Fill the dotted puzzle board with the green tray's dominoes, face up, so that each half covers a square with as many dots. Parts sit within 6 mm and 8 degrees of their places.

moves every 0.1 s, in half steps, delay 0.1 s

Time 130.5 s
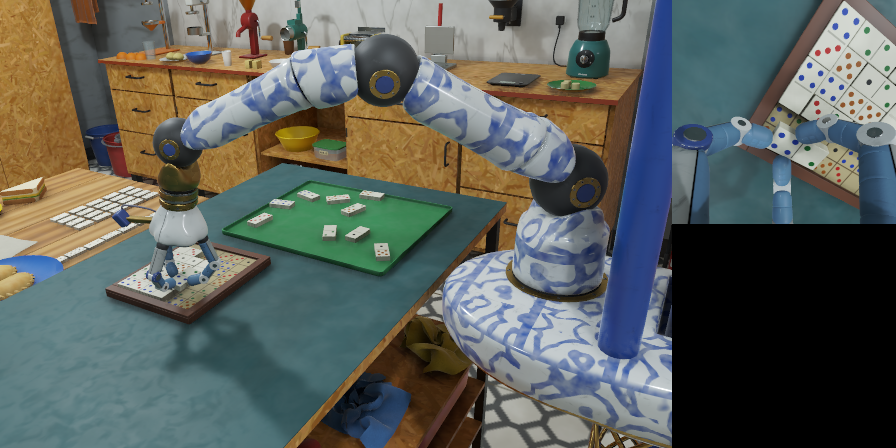C525 R429618466483598503545505589026t500480631i520509632m480509633e517532455

hold
hold
R499500502
R499502502
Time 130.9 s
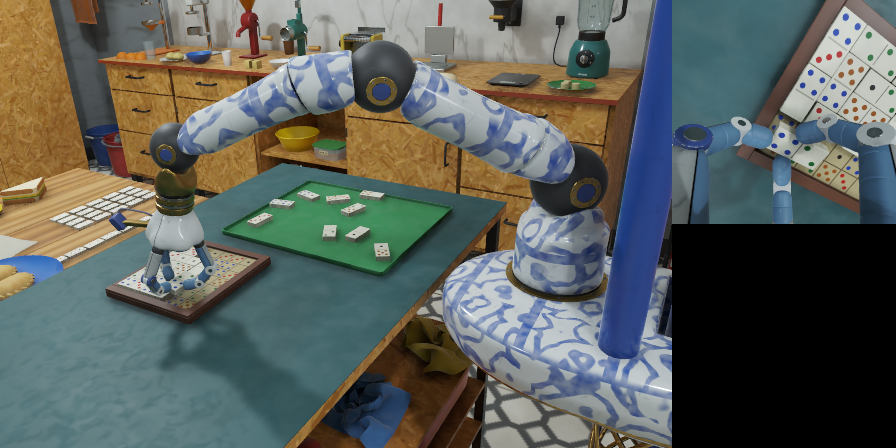C525 R428619465482598504547505588026t500480631i520509632m480509633e517533455

R498508499500502500500
R497516497501504498500
R497520497
R496518499
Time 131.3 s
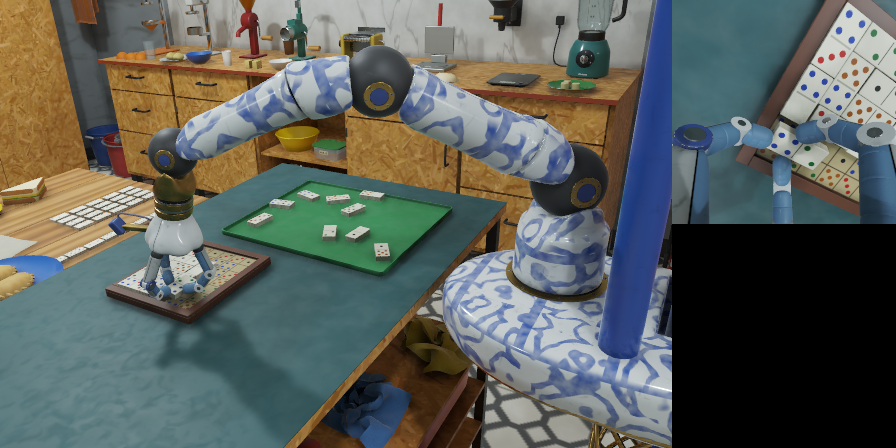C525 R428622465483598504548504587026t500480631i520509632m480509633e516535454

R497512501
R499508502
R499504502t500499501i496501498m504500498
Rt500496501i500503499m500503499
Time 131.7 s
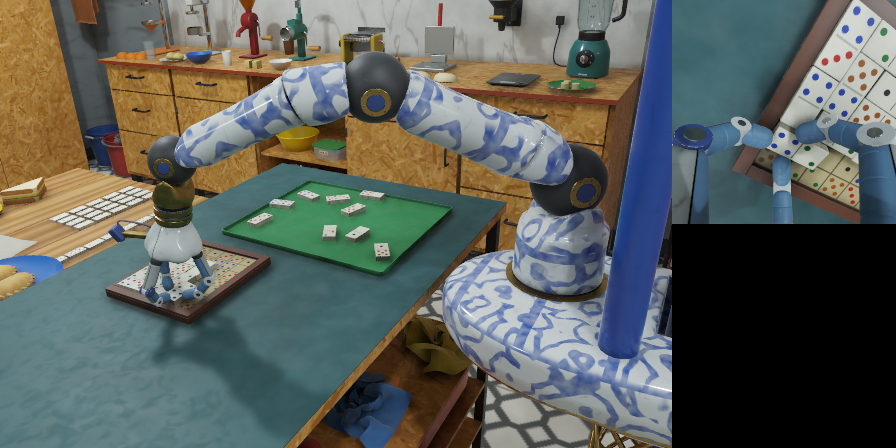C525 R427624465483598505548504587027t500480631i520509632m480509633e514537454

Rt500494502i503505500m497504500
Rt500494501m496504500
Ri503503501
Ri501501500
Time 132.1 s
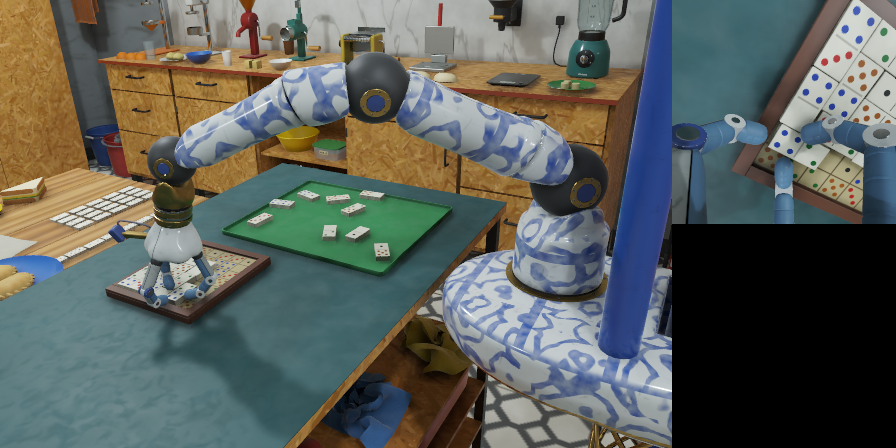C525 R427624465483598504548504587038t500473632i523514633m477513633e514537455

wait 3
R500492500
R500484500
R505472506
R513466512501502498500
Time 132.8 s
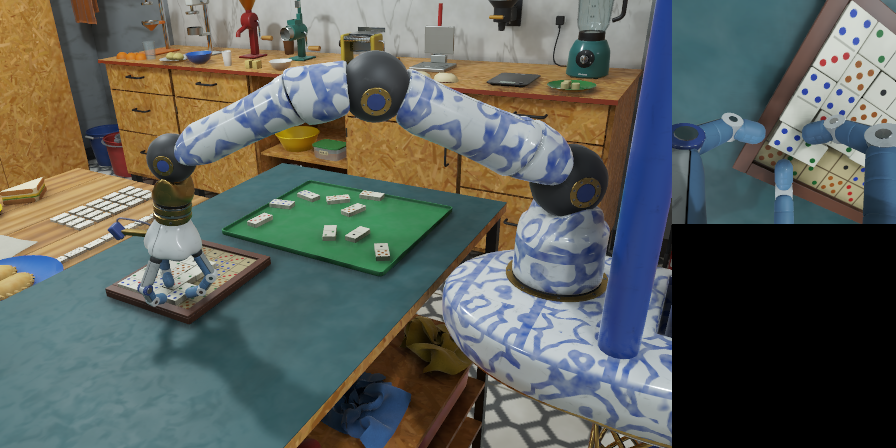C525 R427623465483598504548504587038t500473632i523514632m476514633e515536455

R530472532501504498500
R546482554499506497500
R564488577497508495500
R578492592497508495500
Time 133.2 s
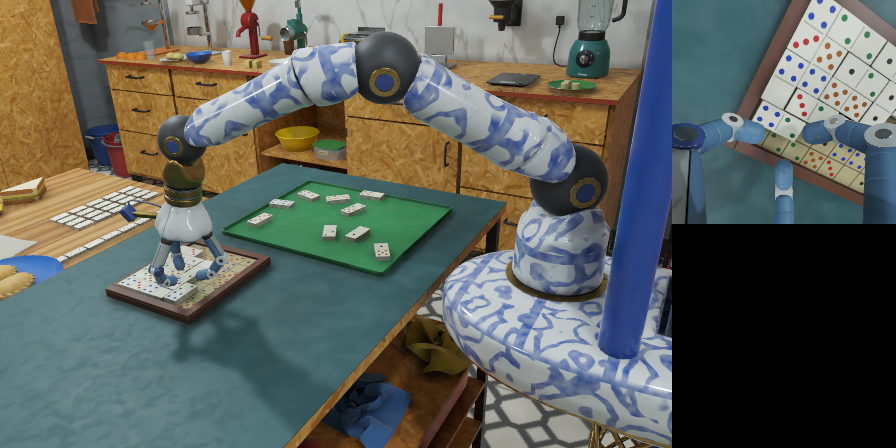C525 R433617472484599505551504586038t500473632i523514632m476514633e519530457

R584496598497510495500
R584498600495510494500
R584502600496510492500
R586502600498510493500
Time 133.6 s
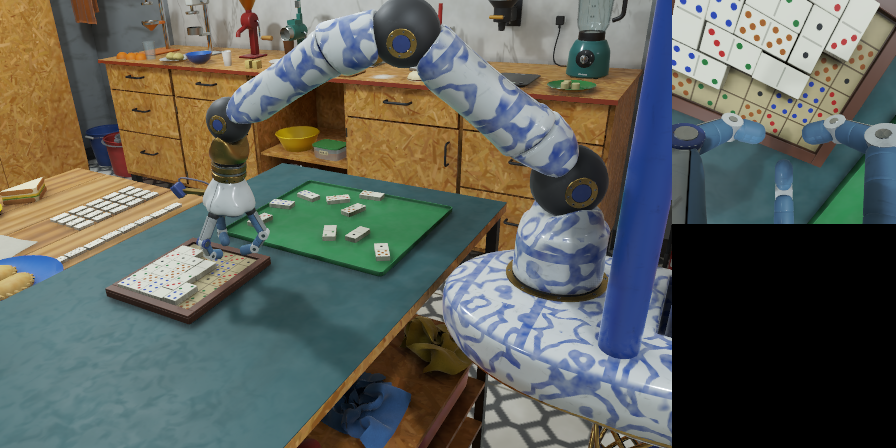C525 R450616492487599503557505582038t500473632i523514632m476514633e527520466

R584502600498510493500
R584502598498510493500
R584504598498510493500
R584502598498510493500
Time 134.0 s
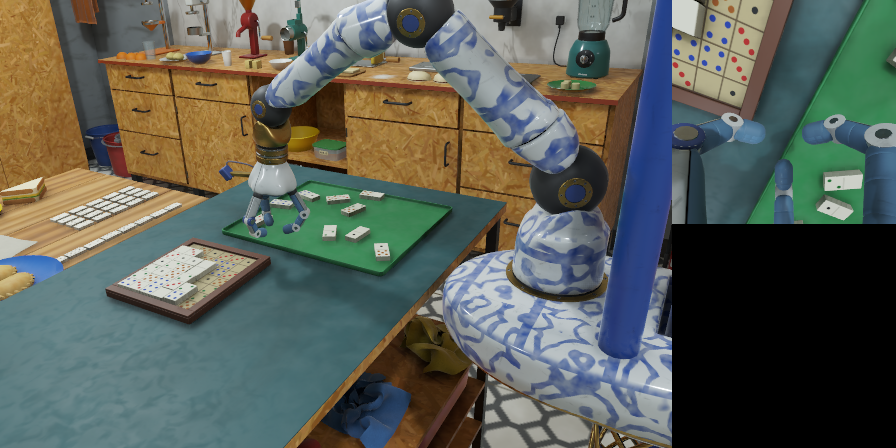C525 R468617514492600502563504578038t500473632i523514632m476514633e533515475

R584502600498510493500
R584506600500510494500
R583510597499510496500
R581512595499510496500
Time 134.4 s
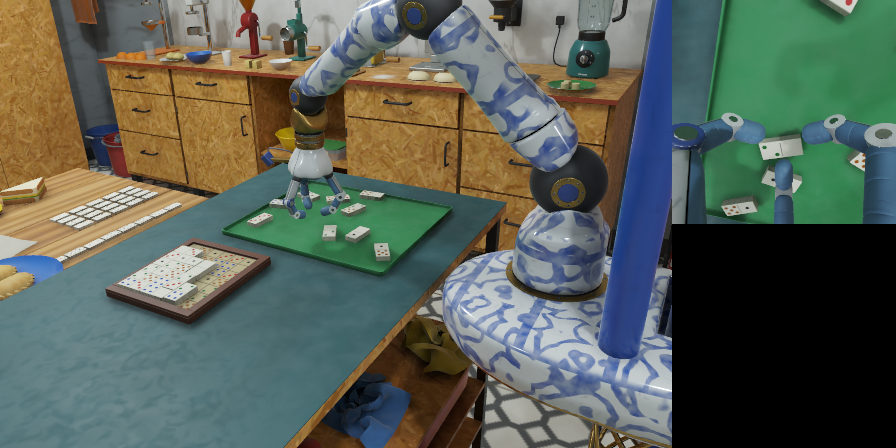C525 R486618535496600501568502573038t500473632i523514632m476514633e537514485

R570512583499508496500
R554514563499506496500
R532514537499504496500
R515512519
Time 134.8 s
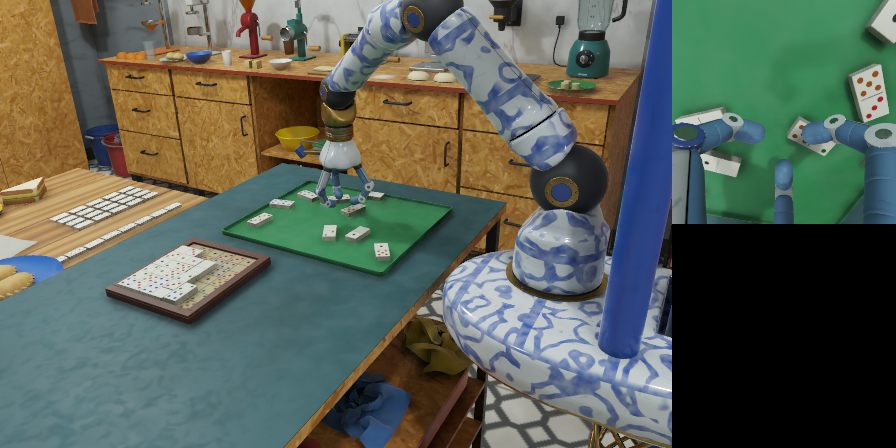C525 R502621554499600500573501568038t500473632i523514632m476514633e540517496

R506508506
hold
hold
hold
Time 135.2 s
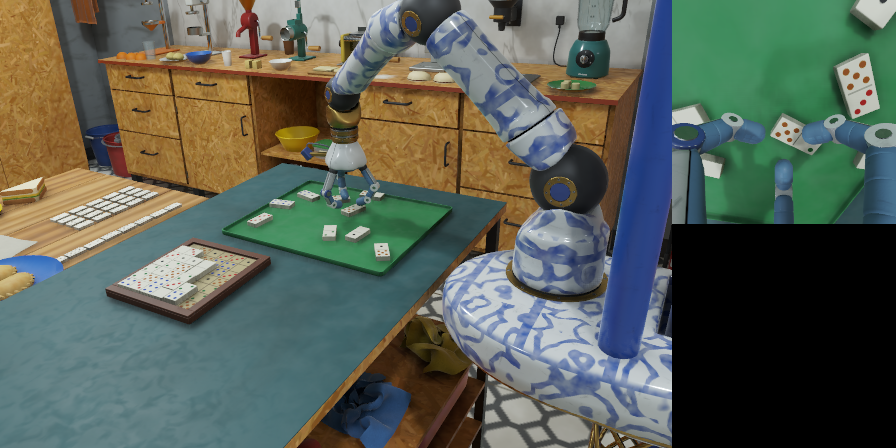C525 R503623556500600500573500568038t500473632i523514632m476514633e539518497

R498508499
R499518502
R499522502
R500518500t500504500i498499500m503499500
R501512498t500506500i496497500m504498500
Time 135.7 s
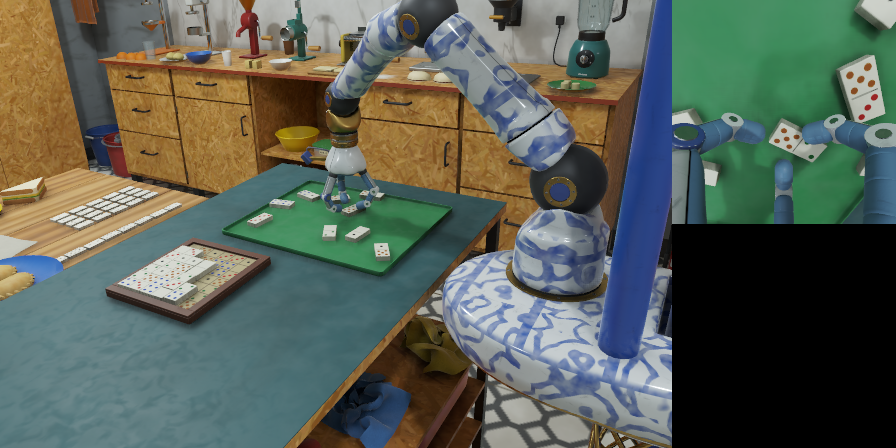C525 R503626556500600500573500568038t500473632i523514632m476514633e538519498

R500508500m504498500
Rt500504500i496497500m504497500
Rt500498500i499500500m501499500
Rt500500499i497499498m504498498
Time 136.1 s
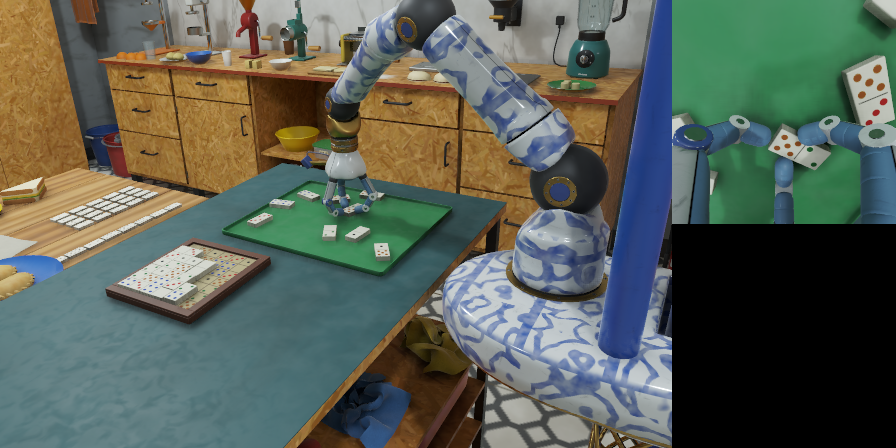C525 R503628556500600500573500568029t500479632i520511633m480512633e538520498

Ri496498498m505498497
R500500500t500503499i495497497m506497497
hold
hold
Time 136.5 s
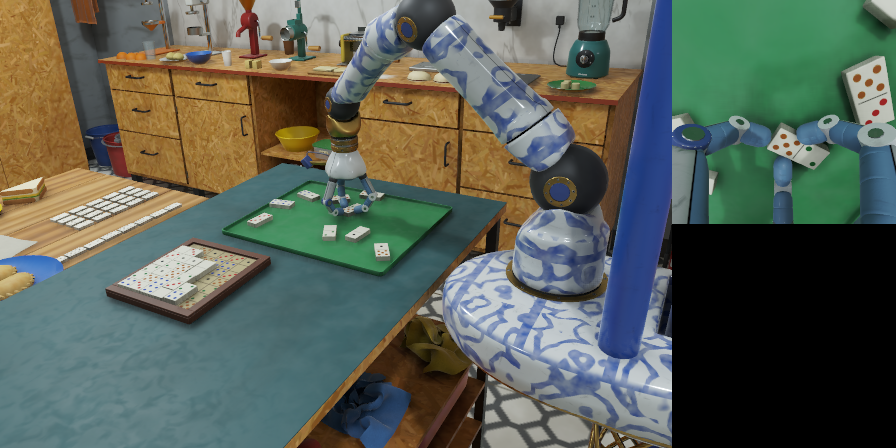C525 R503628556500600500573500568028t500479631i520510632m480510633e538520498

Ri494499498
hold
R500494500
R501488498
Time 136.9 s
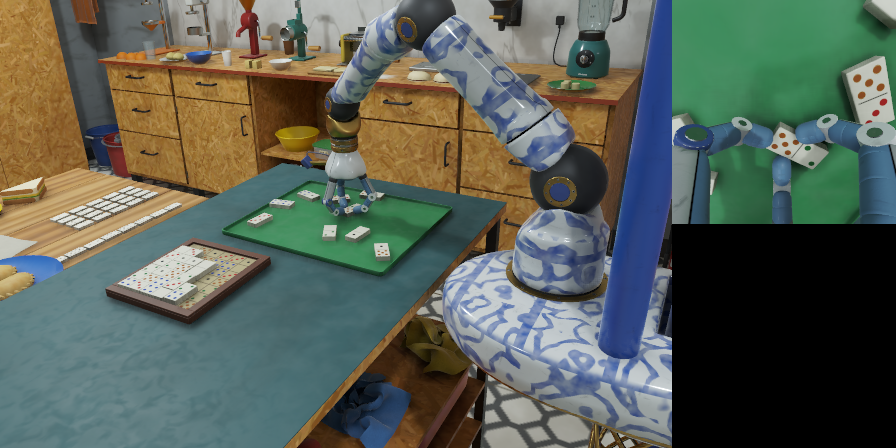C525 R503628556500600500573500568026t500480631i520509633m480509633e538520498

R497478495
R492470487499500502500
R475470465499498502500
R457474443499494502500
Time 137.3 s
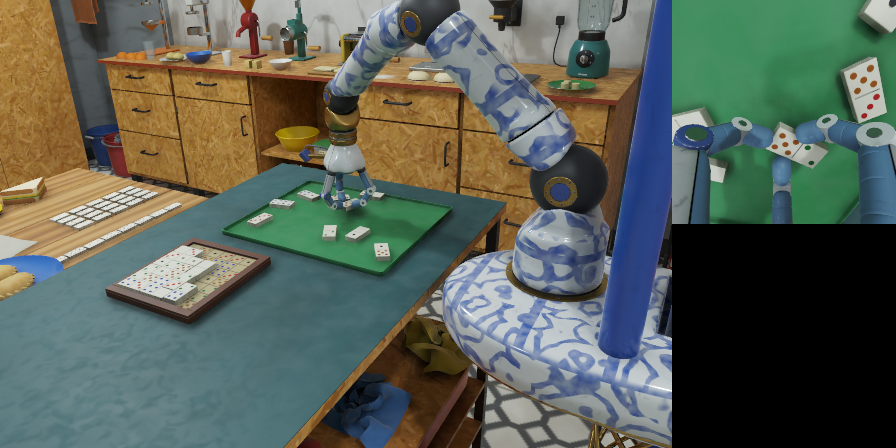C525 R501623554499600500573501568026t500480631i520509633m480509633e539518496

R439476420502492501500
R429478406501490503500
R425484399499490502500
R425488399499490502500
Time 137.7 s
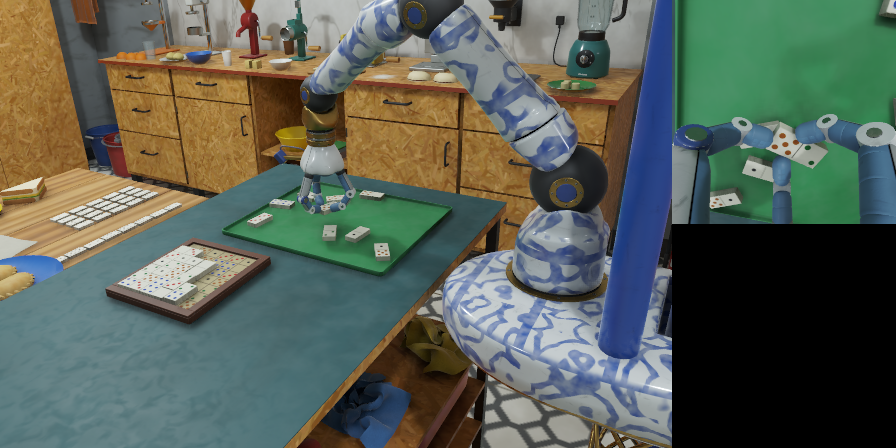C525 R488618536498600501568501573026t500480631i520509633m480509632e538514486

R423492398499490502500
R424492396501490504500
R424494396501490504500
R423494398501490503500
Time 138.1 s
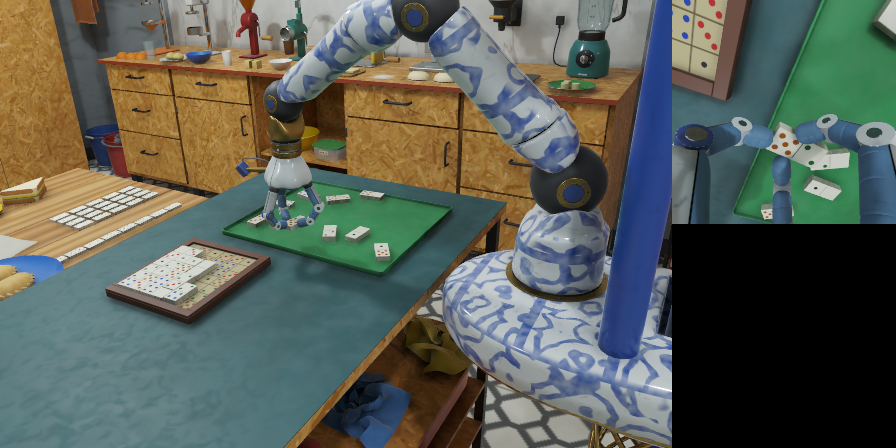C525 R470616511496600501562502578026t500480631i520509633m480509632e534514474

R423494398499490502500
R423494398499490504500
R424496396501490504500
R424498396501490503500
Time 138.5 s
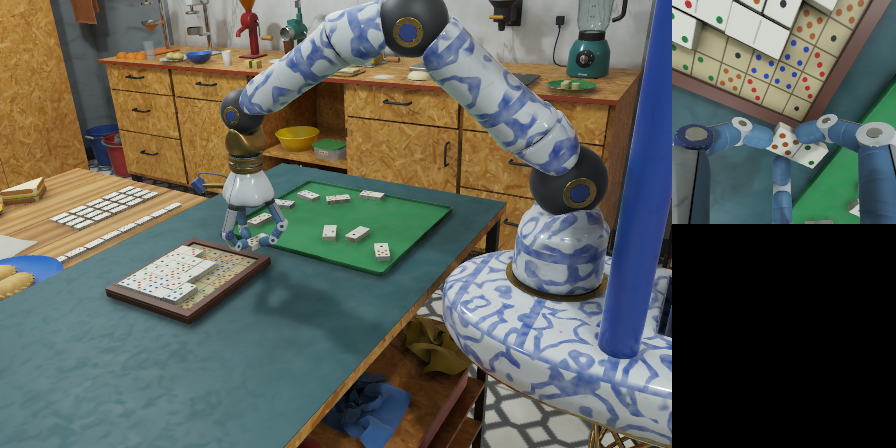C525 R455615491494600501557503582026t500480631i520509633m480509632e529517467

R425502399501490503500
R428508404501490504500
R438512418499492504500
R451514434499494502500
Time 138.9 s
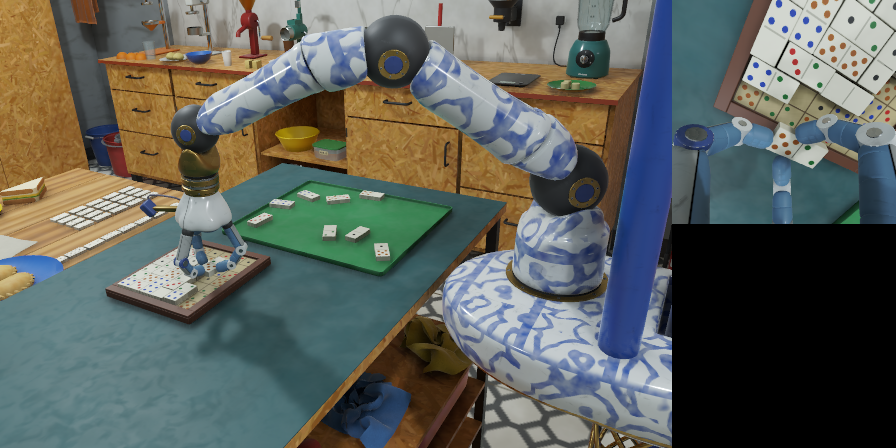C525 R438616468493600501550503586026t500480631i520509633m480509632e520528456

R471516459499496502500
R485516481
R495510494499498502500
hold
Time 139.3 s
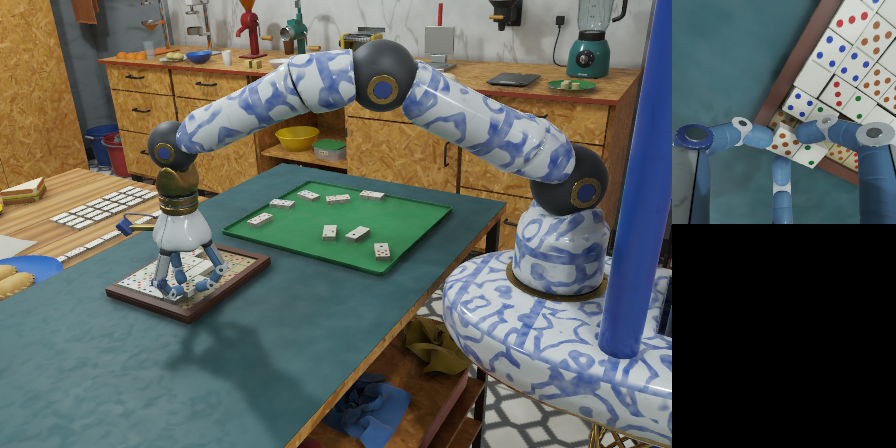C525 R434619462492600501549503587026t500480631i520509633m480509632e517533454

hold
hold
hold
R498508499504500499500
R494516498509500499500
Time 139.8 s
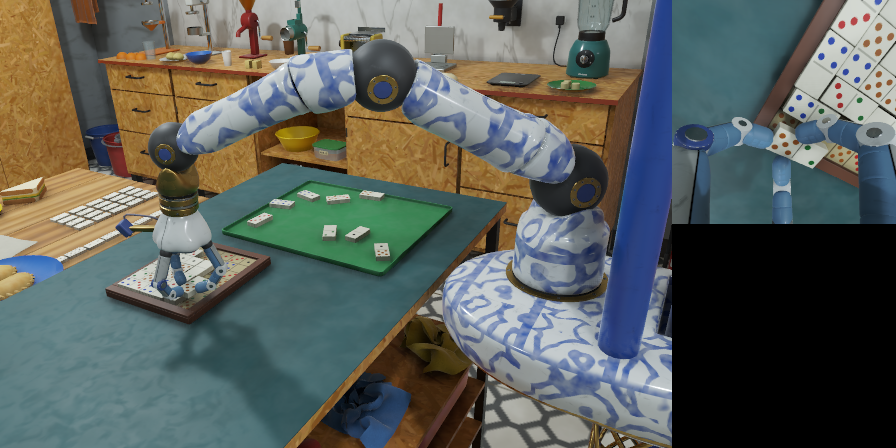C525 R434620462492600501548503588026t500480631i520509633m480509632e517534454

R494518498
R498514499
R499508502
R497504501
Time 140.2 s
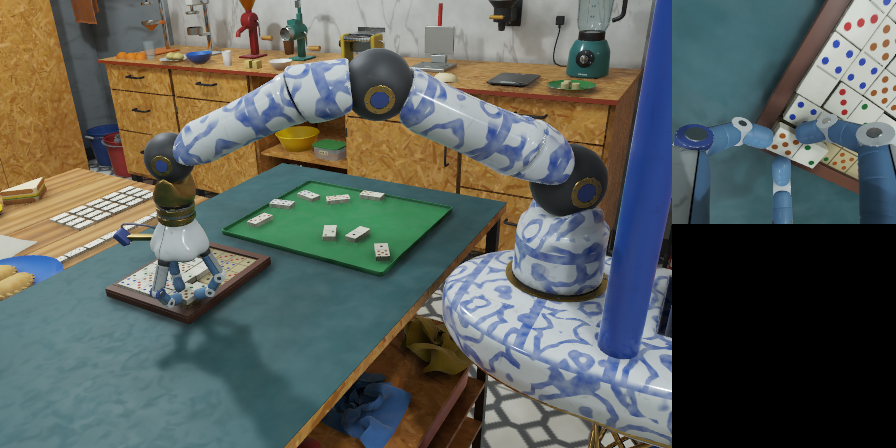C525 R433623462492600505548499588026t500480631i520509633m480509632e515536453

R497504501
R500506500
Rt500498500i497501498m503501498
Rt500495501i500503499m499503499
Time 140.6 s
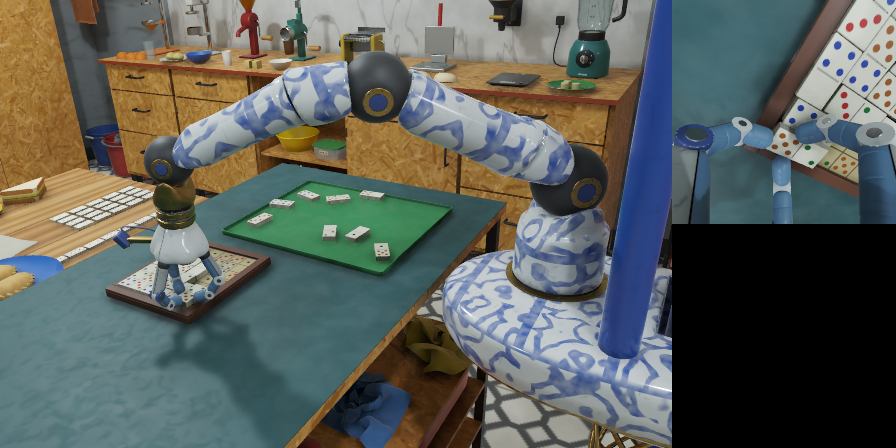C525 R433624462492600505548499588026t500480631i520509633m480509632e515537453

Rt500493501i503505500m497504500
Ri504504500m497504500
R500500500t500497501
hold
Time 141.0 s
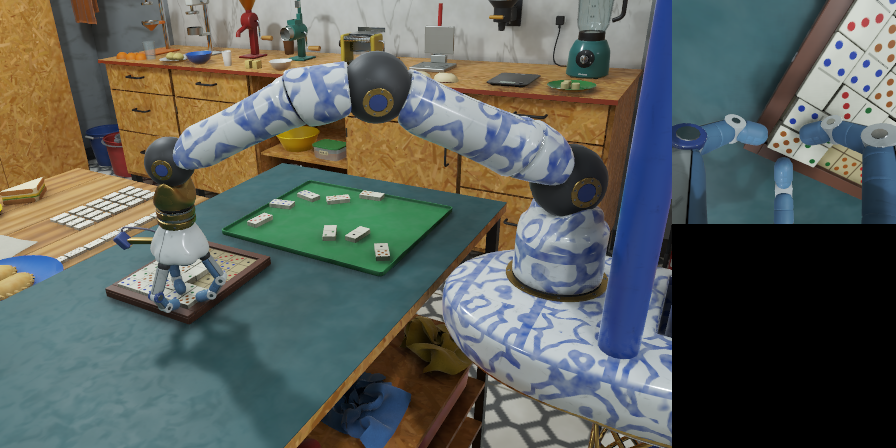C525 R433624462492600505548499588036t500474632i523513632m478513632e515537453

hold
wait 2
R500492500
R502484501i499500500
R505472506
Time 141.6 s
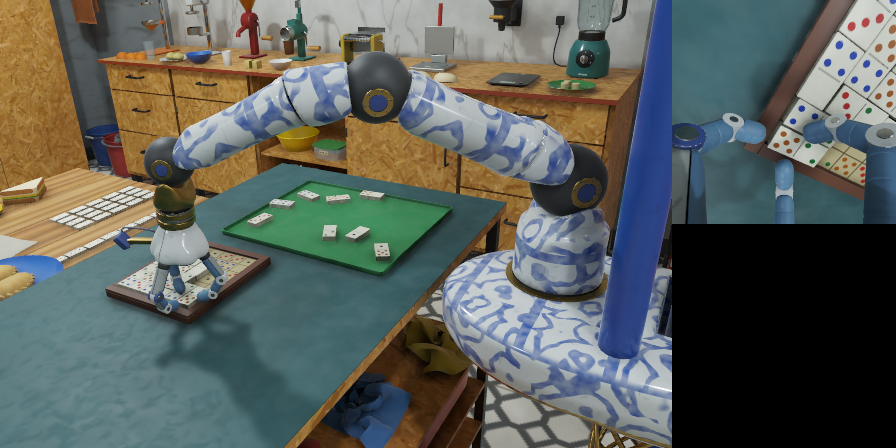C525 R433624462492600505548499588038t500473633i524514632m477514632e515536453

R511464512500498500500
R530468530499494497500
R549482551499490497500
R568490572499486497500
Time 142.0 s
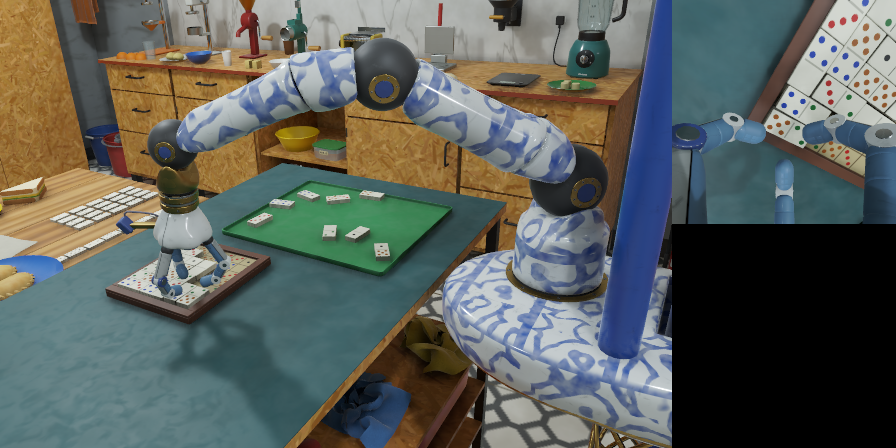C525 R437617466493600504546500589038t500473633i523514632m477514632e520528456

R580494584499482496500
R587498590500482494500
R586502592500482494500
R587504590499482496500
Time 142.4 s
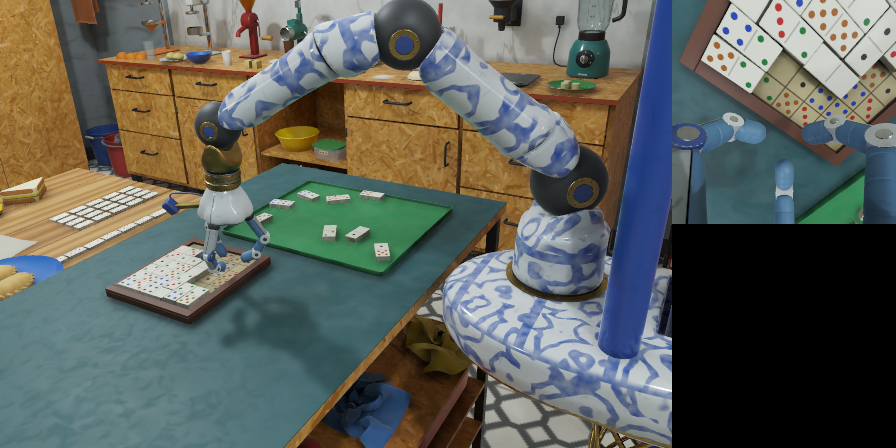C525 R452617482494600503536499593038t500473633i523514632m477514632e527519462

R589504591499480496500
R588504593499480496500
R586504592497482495500
R586506592497482495500
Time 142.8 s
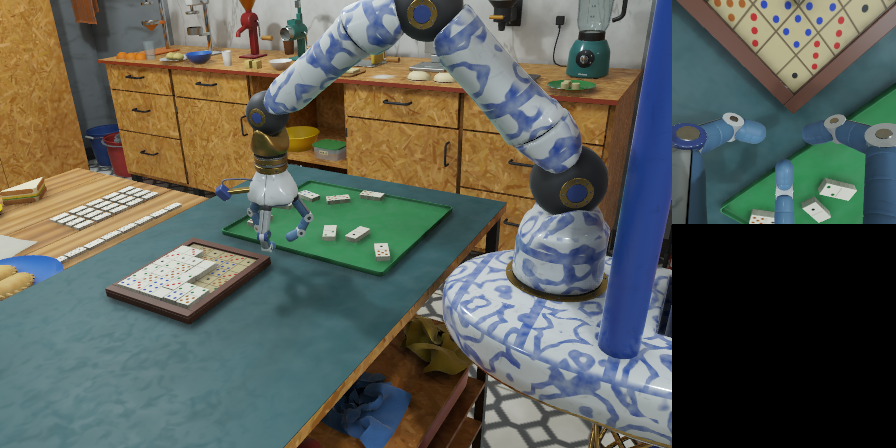C525 R473618504497600502520499598038t500473633i523514632m477514632e538511475

R583510589499482496500
R573514575499484496500
R557516558499488496500
R535516536
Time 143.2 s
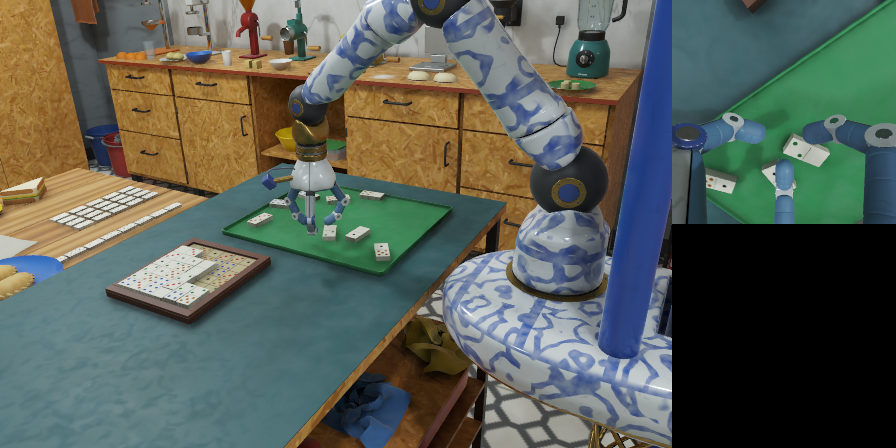C525 R488620521499600500509500600038t500473633i523514632m477514632e542509481

R515514517500496500500
R505508506500498500500
hold
R500500500
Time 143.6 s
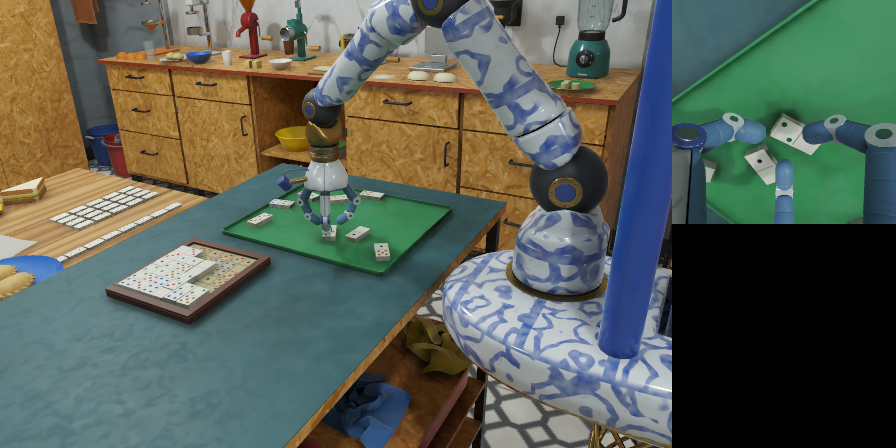C525 R493623526500600500505500600038t500473633i523514632m477514632e542510485

hold
R500502500
R500510500
R499518497
R499520497
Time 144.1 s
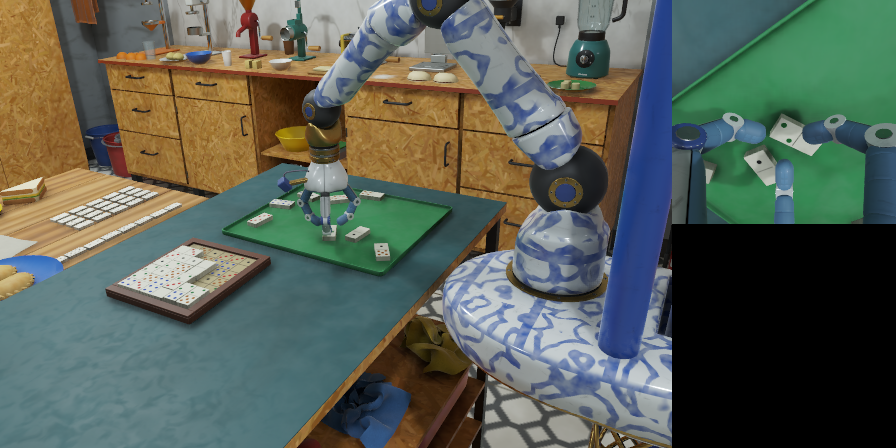C525 R493624526500600500505500600038t500473633i523514632m477514632e542511485

R500518500t500503499i498498500m502498500
R500512500t500505499i496497500m504497500
R500508500t500505500
Ri496498500m504498500
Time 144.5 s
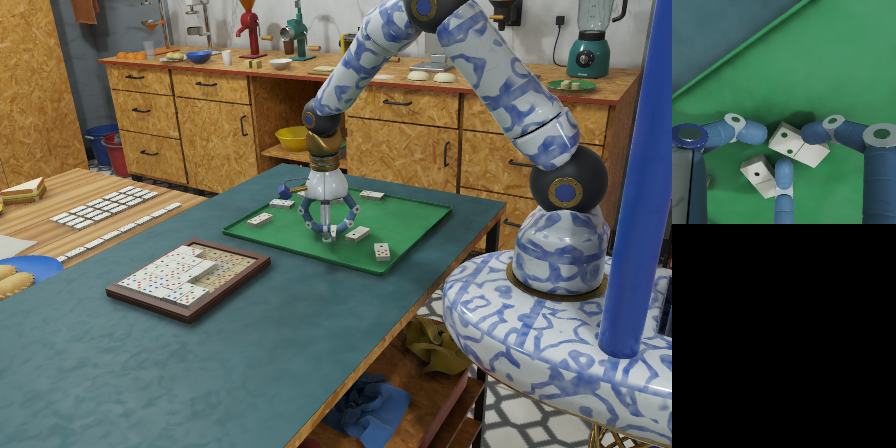C525 R493627526500600500505500600034t500475632i522512632m478513632e540512486

Rt500503500i499500500m501500500
Rt500499499i498499499m502499499
Rt500500498i495498497m504498497
Rm505498497
R500500500t500502499i494497497m506498497
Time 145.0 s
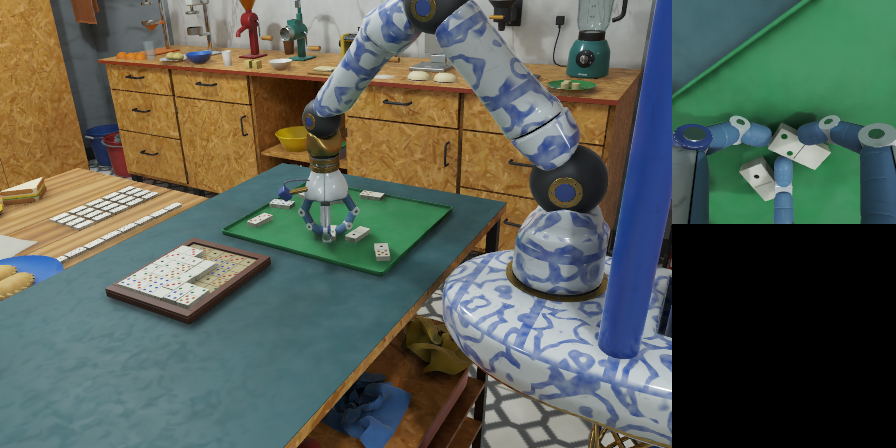C525 R493628525500600500505500600029t500478632i520511633m480511632e540512486

Rm506498498
hold
Ri494499498
hold
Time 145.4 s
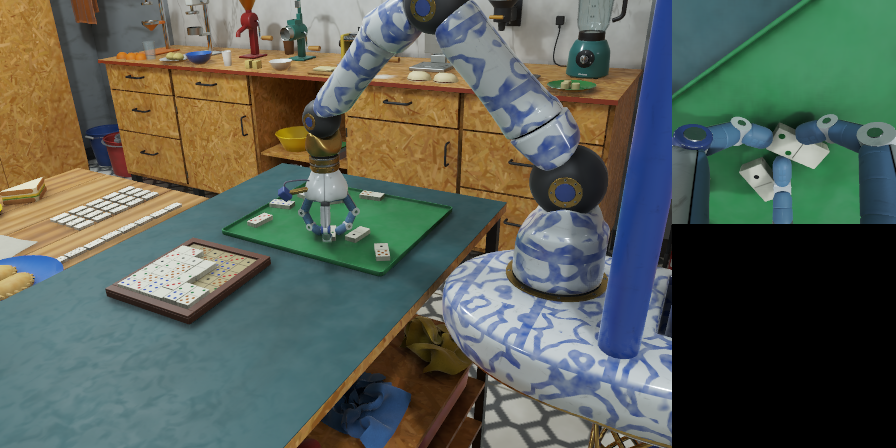C525 R493628525500600500505500600027t500480631i520509632m480509632e540512486

R500494500
R500486500500498500500
R495468494500496500500
R487454488500492500500
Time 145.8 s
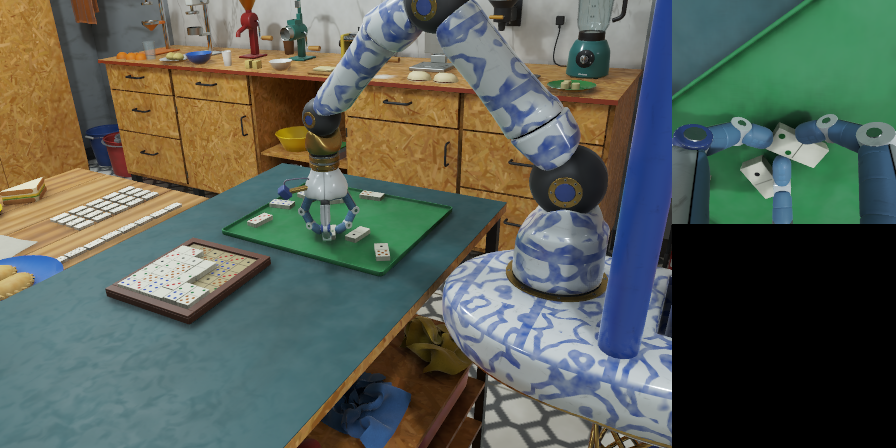C525 R493627525500600500505500600026t500480631i520509633m480509633e541512485

R470458470497482501500
R450472451495470503500
R429482432494458505500
R418486422494452506500
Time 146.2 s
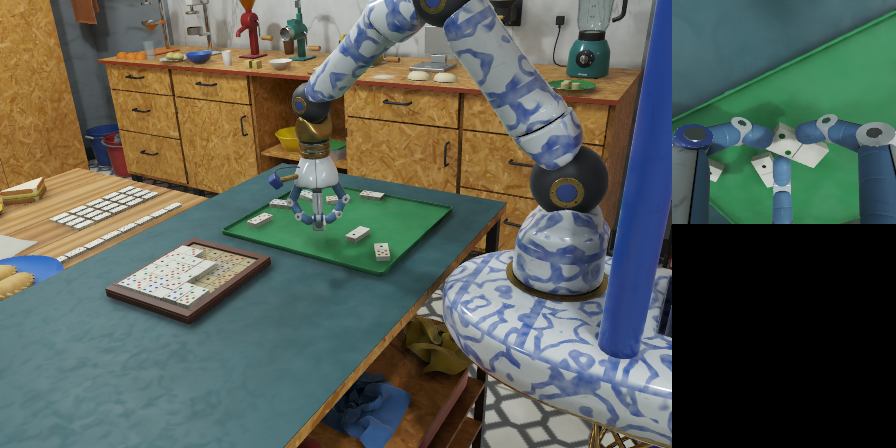C525 R486619519499600498492502600026t500480631i520509633m480509633e542510482

R413490416491448508500
R412492414491446508500
R412492414493446510500
R412494414494448513500
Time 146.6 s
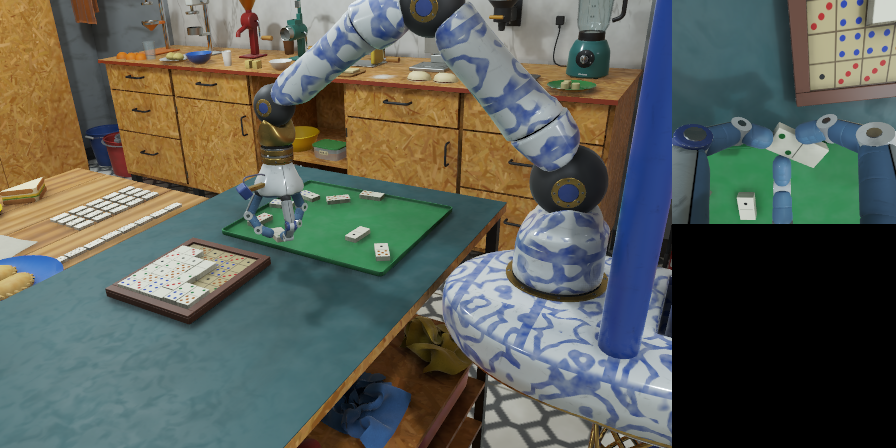C525 R468616501496600492455505589026t500480631i520509633m480509633e536513480

R413496416494448513500
R416500419494450513500
R428508429496458511500
R446516445497468510500
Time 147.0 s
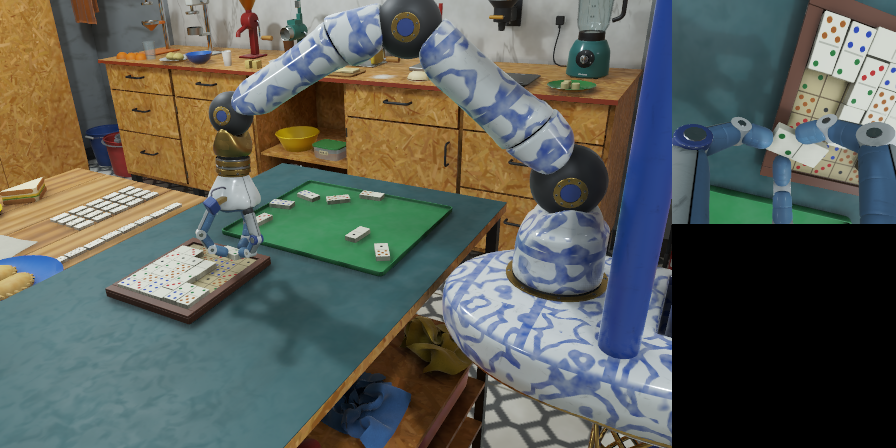C525 R450615482493599486425504565026t500480631i520509633m480509633e528521478

R466520468498480508500
R485520487
R495512496499498502500
hold
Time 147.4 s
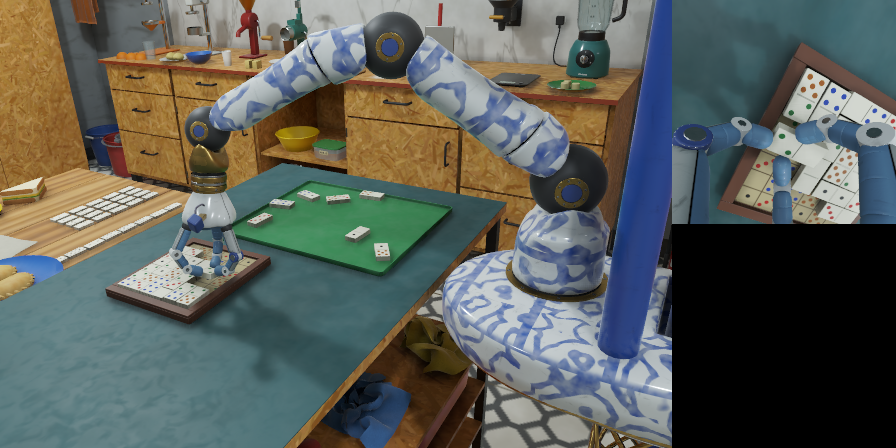C525 R442619474491598483415501552026t500480631i520509633m480509633e522527477

hold
R502500501
R501508503503500505500
R501514504506498508500
